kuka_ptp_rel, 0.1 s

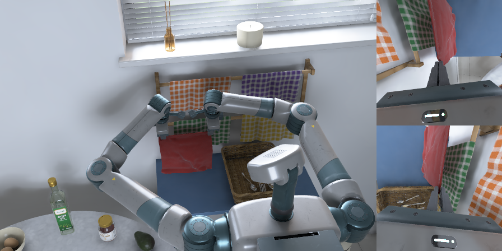R joints 104 -1 -86 74 77 -90 -15, 714 119 269, 45 0 -89, 89 0 45, 8. L joints 95 50 -72 98 76 -93 -44, 715 327 268, 44 0 -90, -90 1 -44, 2. Torso joints 610. Base. Camera -752 311 1364, 81 -5 -58, -10 -99 -5

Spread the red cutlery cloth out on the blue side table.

R: PTP_REL {A1 -0.22, A2 -0.13, A3 -0.22, A4 -0.37, A5 -0.46, A6 0.24, A7 0.01}
R: GRIP(6.4)
L: PTP_REL {A1 -0.26, A2 -0.14, A3 -0.06, A4 -0.17, A5 -0.51, A6 0.44, A7 -0.08}
L: GRIP(0.0)
